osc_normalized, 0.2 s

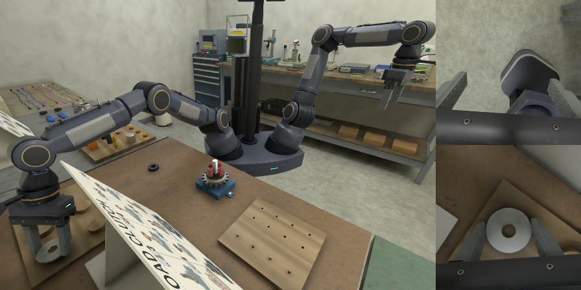R 548 -641 35, 30 -5 -95, -18 -98 0, 59. L 272 419 222, 0 0 -100, 48 -88 0, 110. Base. Camera 893 -303 464, -86 13 -49, 15 99 -1

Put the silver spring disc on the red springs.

[0.000, 0.001, 0.003, 0.000, 0.000, 0.000, 0.02, 0.000, 0.000, 0.000, 0.000, 0.000, 0.000, -1.00, 0.000, 0.000, 0.000]
